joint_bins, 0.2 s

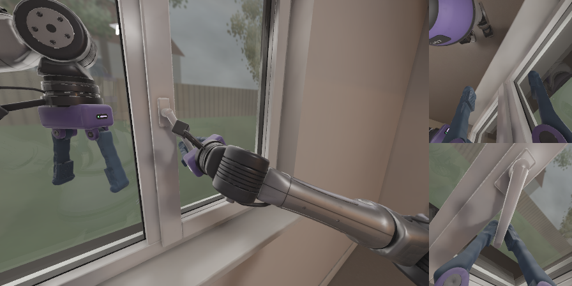R joints 87 5 -68 104 -164 58 35, 507 168 1337, 73 69 2, 59 -64 49, 8. L joints -18 128 59 110 138 -104 52, 326 271 1313, 0 0 -100, 0 100 0, 100. Torso joints 287. Camera 133 16 1429, 95 20 -22, 21 -98 0

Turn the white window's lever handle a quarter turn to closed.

152 129 108 128 131 129 185 0 127 128 131 125 129 125 128 255 124
